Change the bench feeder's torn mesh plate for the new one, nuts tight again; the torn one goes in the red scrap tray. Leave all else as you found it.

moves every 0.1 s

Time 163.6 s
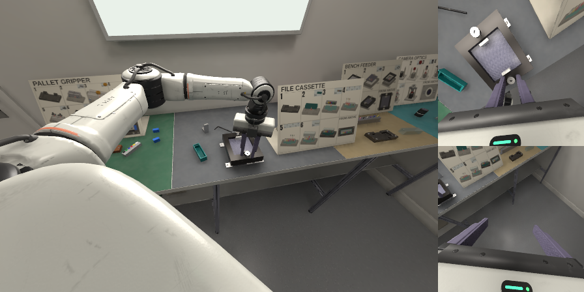C545 R602552234530583547580505440128e572502128 L527614349500600500599500484030e453540339 E536545

L500500500500443500500
L500500500500444500500e499498500
L500500500500444500500
L500500500500443500500
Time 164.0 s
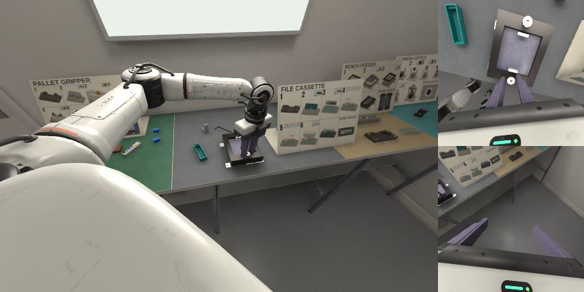C545 R602552234530583547580505440128e572502128 L527615349500600500576500564030e453541339 E536545

L500500500500446500470
L500500500500460500500
L500500500500476501500
L500500500500489501500
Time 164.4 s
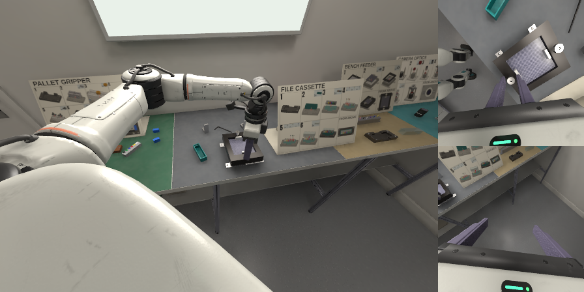C545 R602552234530583547580505440128e572502128 L527614349500600500525500597030e453541339 E536545

hold
hold
hold
hold
L500500500500521500500
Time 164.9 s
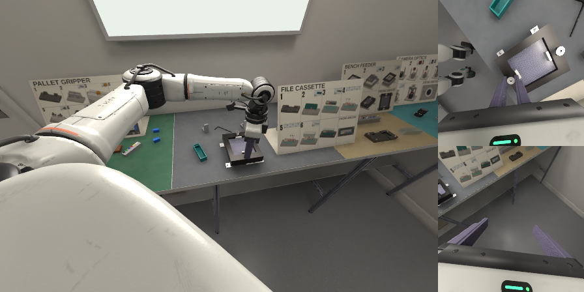C545 R602552234530583547580505440128e572502128 L527614349499600500523500597020e453541339 E536545

L500500500500543500500
L500500500500553500500e498498500
L500500500500557500500
L500500500500558500500
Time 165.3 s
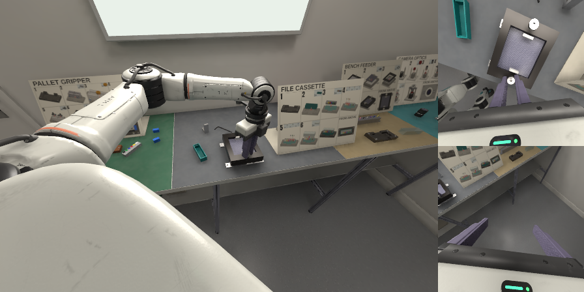C545 R602552234530583547580505440128e572502128 L527614349500600500583500556020e453540339 E536545

L500500500500559500500
L500500500500559500500
L500500500500559500500
L500500500500559500500e499498500
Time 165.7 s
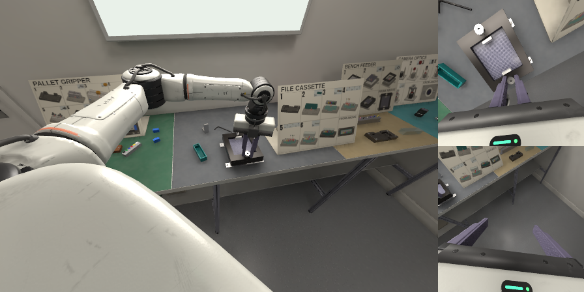C545 R602552234530583547580505440128e572502128 L527614349500600500595500470020e453541339 E536545

L500500500500558500500
L500500500500558501500
L500500500500559501500
L500500500500559500500
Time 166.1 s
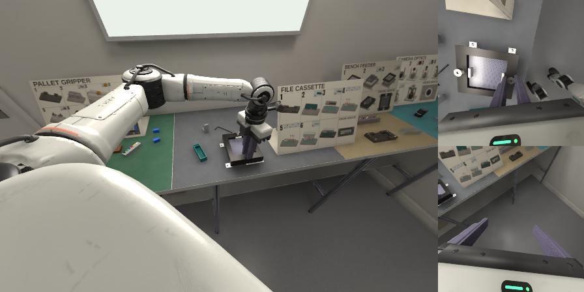C545 R602552234530583547580505440128e572502128 L527615349500600500536500407020e453541339 E536545

L500500500500559500500
L500500500500559501500
L500500500500558500500
L500500500500558500500
